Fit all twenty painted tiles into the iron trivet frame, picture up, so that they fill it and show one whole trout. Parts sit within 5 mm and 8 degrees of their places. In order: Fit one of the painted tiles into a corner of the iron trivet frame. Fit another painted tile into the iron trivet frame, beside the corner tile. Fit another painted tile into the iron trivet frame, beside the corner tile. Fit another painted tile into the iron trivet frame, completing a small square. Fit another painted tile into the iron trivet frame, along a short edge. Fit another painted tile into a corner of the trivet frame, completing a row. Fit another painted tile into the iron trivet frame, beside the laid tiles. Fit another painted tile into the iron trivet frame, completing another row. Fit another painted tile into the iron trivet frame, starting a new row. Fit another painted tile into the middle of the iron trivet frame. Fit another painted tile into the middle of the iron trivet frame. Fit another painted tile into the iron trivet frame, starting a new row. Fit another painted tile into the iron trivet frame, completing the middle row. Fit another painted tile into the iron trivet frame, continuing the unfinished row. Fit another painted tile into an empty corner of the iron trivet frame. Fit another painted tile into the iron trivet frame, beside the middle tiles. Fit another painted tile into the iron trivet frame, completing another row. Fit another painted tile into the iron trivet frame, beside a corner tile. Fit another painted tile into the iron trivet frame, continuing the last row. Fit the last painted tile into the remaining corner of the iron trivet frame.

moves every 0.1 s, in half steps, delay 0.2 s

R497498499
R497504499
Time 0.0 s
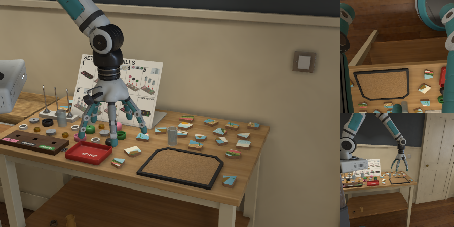C523 R458620511500600500482500598158t500410647i585472647m553573647r447573647l415472647e387488535

R497516499e500516500
R497530499e498534501
R497542499e500544500
R500550500e506546498
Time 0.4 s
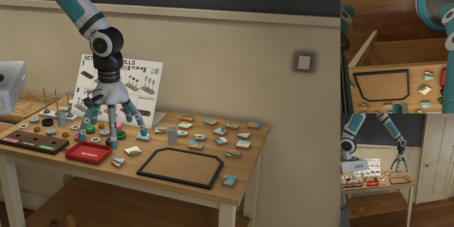C523 R458624511500600500482500598158t500410647i585472647m553573647r447573647l415472647e387492535

R500548500e506544498
R497540499e500540500
R497536499e498538501
R497536499e498538501
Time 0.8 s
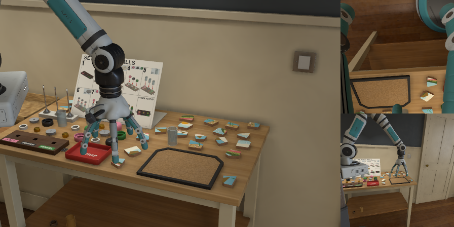C523 R458634511500600500482500598158t500410647i585472647m553573647r447573647l415472647e388502535

R497538499e500540500
R497536499e498540501
R497526499e492536503
Re492520503
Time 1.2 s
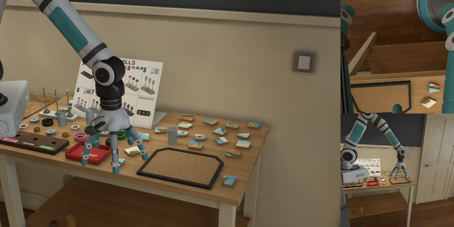C523 R458643511500600500482500598158t500410647i585472647m553573647r447573647l415472647e388511535

R499500498
hold
hold
hold
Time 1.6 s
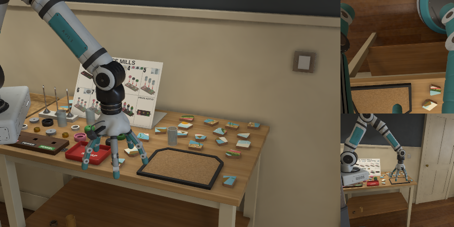C523 R458644511500600500482500598158t500410647i585472647m553573647r447573647l415472647e387513535

R505492487500508500500t500501500i499501500m499499500r501499500l501501500
R516486467500518500500t500505500i495502500m497496500r503496500l505502500
R530486438500530500500t500508500i492502500m495494500r505494500l508502500
R545492416500542500500t500510500i491503500m494492500r506492500l509503500
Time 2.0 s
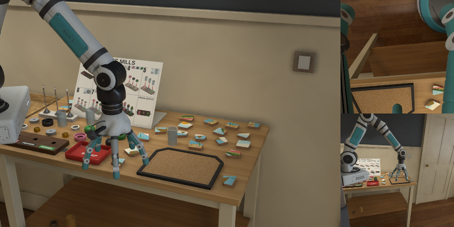C523 R460643508500600500488500599158t500412647i583473647m551571647r449571647l417473647e388514534

R552500406500548500500t500510500i491503500m494492500r506492500l509503500
R549504408500546500500t500508500i490503500m494492500r506492500l510503500
R536510432499534498500t500506500i490503500m494491500r506491500l510503500
R521512459499522498500t500505500i490503500m494491500r506491500l510503500
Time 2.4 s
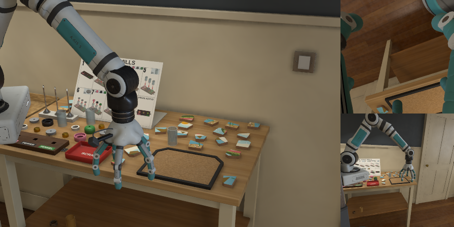C523 R471643488499600501522500597134t500425647i572477647m544561647r456561647l428477647e397521524

R508506483t500506500i490503500m494491500r506491500l510503500
R499500496499502498500t500507500i490503500m494491500r506491500l510503500
Rt500508500i490504500m493491500r507491500l510504500
Rt500508500i489504500m493491500r507491500l511504500
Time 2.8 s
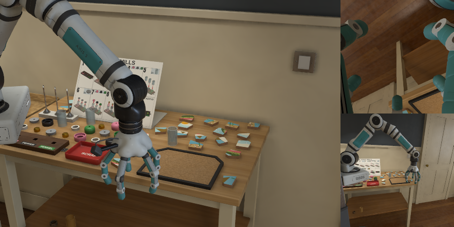C523 R474645483500600500532500595112t500432647i559481647m537550647r463550647l441480647e400524521

Rt500508500i489504500m493491500r507491500l511504500
Rt500508500i489503500m493491500r507491500l511503500
Rt500508500i490503500m494491500r506491500l510503500
R497498502t500509500i495502500m497495500r503495500l505502500
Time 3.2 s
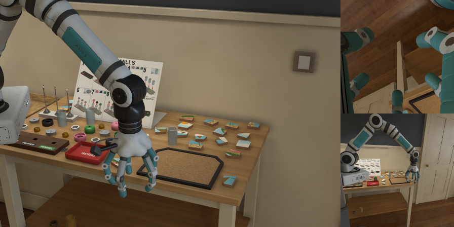C523 R474644483500600500532500595087t500442647i547485647m529540647r471540647l453485647e400524521

Rt500510500i496501500m498497500r502497500l504501500
Rt500511500
Rt500503499i493502498m496495498r504495498l507502498
Rt500502500i499500500m499499500r501499500l501500500
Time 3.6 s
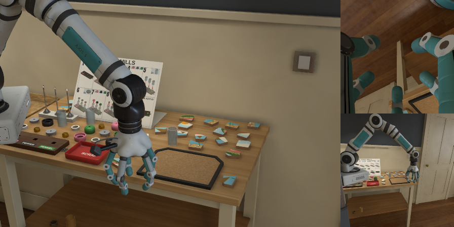C523 R474644483500600500532500595071t500454647i541487647m525534647r475534647l459487647e400524521

Rt500502500i499500500m500499500r500499500l501500500 B501500502
Ri502499500m501502500r499502500l498500500 B504499509
R498498501i501500500m501501500r499501500l499500500 B508498518
B512496527
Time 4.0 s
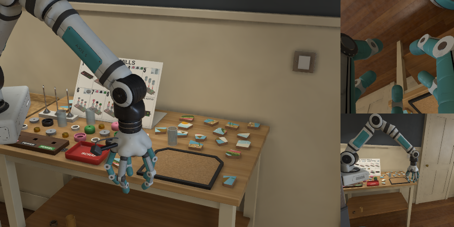C523 R475644484500600500531500595066t500458647i538487647m524533647r476533647l462487647e401524522

B516495536
B520495544
B524494552
B527493559
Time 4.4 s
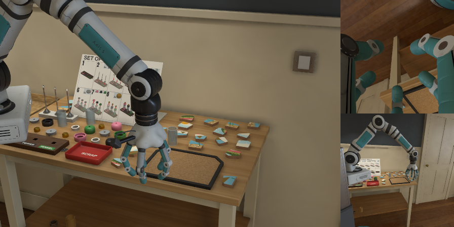C523 R486644496500600500522500597067t500458647i539487647m524533646r476533646l461487646e407524526

B529493565
B532493569
B534493573
B535492576
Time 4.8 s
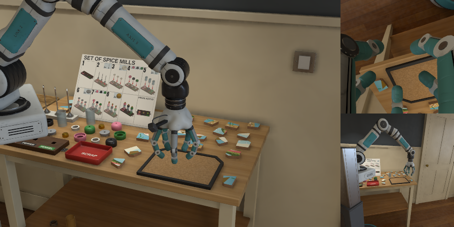C523 R507644530500600500501500600067t500458647i539487647m524533646r476533646l461487647e425524543

B535492579
B535492579
B535492578
B535492577
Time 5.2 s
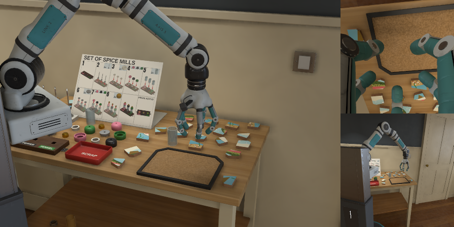C523 R521645566500600500480500598067t500458647i539487647m524533646r476533646l461487647e436524559

B534492575
B532493570
B529493565
B527494560
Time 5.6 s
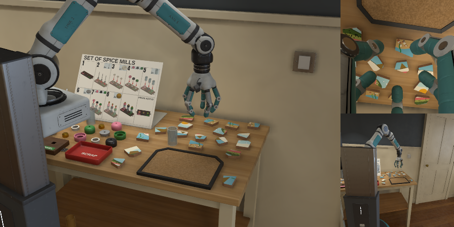C523 R526645613500600500455500589067t500458647i539487647m524533646r476533646l461487647e446524587

B524494553
B520495545
B516496537
B513496529
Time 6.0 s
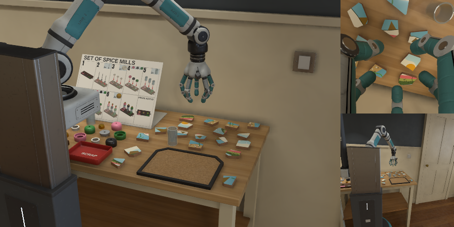C523 R523645644500600500441500581067t500458647i539487647m524533646r476533646l461487647e449523605

B509497520
B504499510
hold
hold
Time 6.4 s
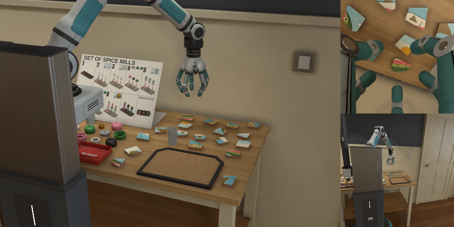C523 R521645655500600500436500576067t500458647i539487647m524533646r476533647l461487647e449523611

hold
hold
R516520501500506500500
R536540502500512500500
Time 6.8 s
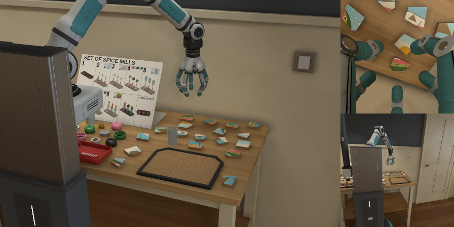C523 R520644655500600500436500577067t500458647i539487647m524533646r476533647l461487647e449523611

R568560507500522500500
R594570511500530500500
R606576513502534499500
R606576513501536497500
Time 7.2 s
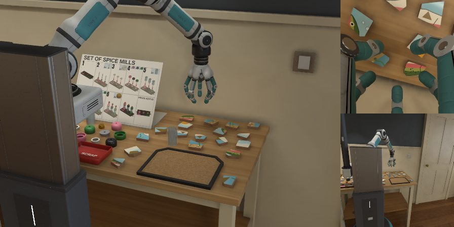C523 R535657657499600500449500586067t500458647i539487647m524533647r476533647l461487647e462537616

R597570511501534497500
R587562511501530497500
R573552508501526497500
R555538506502520499500
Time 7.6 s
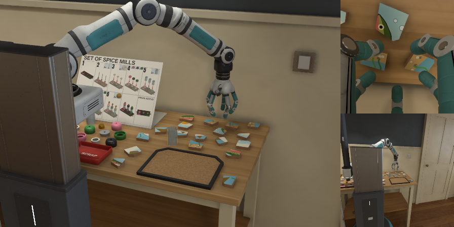C523 R554671660499600500469500595067t500458647i539487647m524533647r476533647l461487647e474555619

R534522503502512499500
R513508501
R502500499
hold
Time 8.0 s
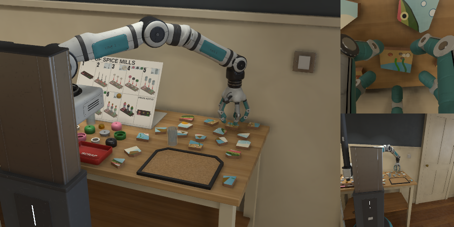C523 R565679661499600500482500598067t500458647i539487647m524533647r476533647l461487647e481575620

hold
R497516499
R497532499
R497532499
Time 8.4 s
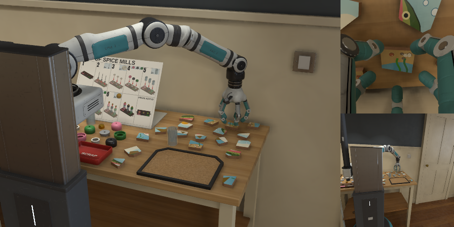C523 R565681661500600500482500598067t500458647i539487647m524533647r476533647l461487647e481577621

R499522498
R497518499
R497512499
R497506499
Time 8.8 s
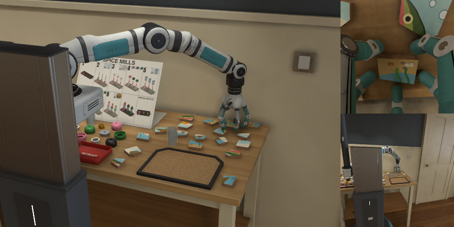C523 R565687661500600500481500598067t500458647i539487647m524533647r476533647l461487647e482581621

Rl499500500
hold
hold
R497500499t500504500i497501500m498498500r502498500l503501500
R497494499t500506500i496502500m497496500r503496500l504501500
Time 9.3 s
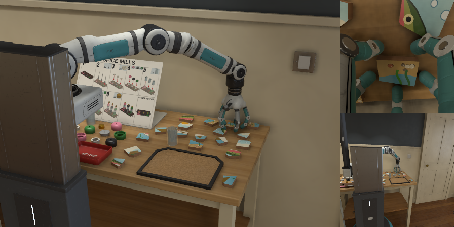C523 R566687661500600500482500598067t500458647i539487646m524533646r476533646l461487646e482582621

Ri496502500
Rt500506500i496501500m497496500r503496500l504501500
Rt500505500i496501500m497496500r503496500l504501500
Rt500505500i496501500m497496500r503496500l504502500
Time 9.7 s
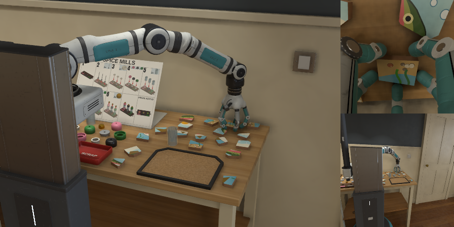C523 R565687661500600500481500598056t500465647i535489646m521529646r479529646l465488646e482582621

Rt500506500i496501500m499500500r503496500l499500500
Rt500501500i496501500r503496500l499500500
Ri496501500r503496500
Ri496501500r501500500
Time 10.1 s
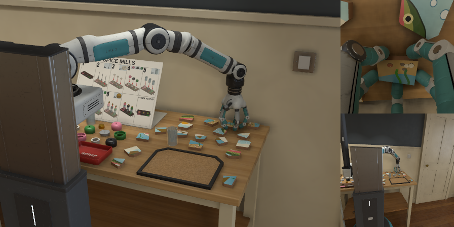C523 R566687661500600500481500598048t500470647i530490646m521529647r482525647l465489647e482582621

Ri496502500r500501500
Rt500503499i498501499m498497499r502497499l503501499
Rt500506498i494502497m496493497r505493497l508502498
Rt500509497i490503495m493490496r508489495l512504496
Rt500509497i489504495m492490496r508489495l512504496
R497494499r508489495
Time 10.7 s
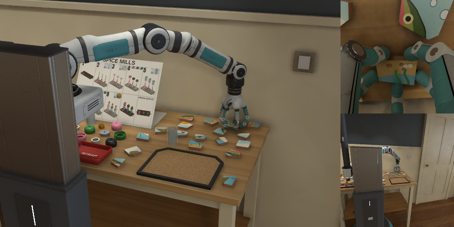C523 R566687661500600500481500598045t500471646i527491646m520527646r483523647l466489646e482582621

R497484499i490505496m492491496
R495474496
R483462482i491505496
R466458465
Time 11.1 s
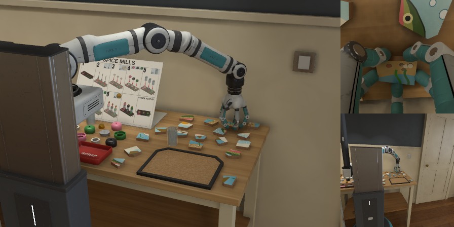C523 R566685661500600500481500598044t500472646i526491646m520527646r483523647l467489646e481579621

R450466445500498500500
R437480432
R428486423500498500500
R421488416500496500500
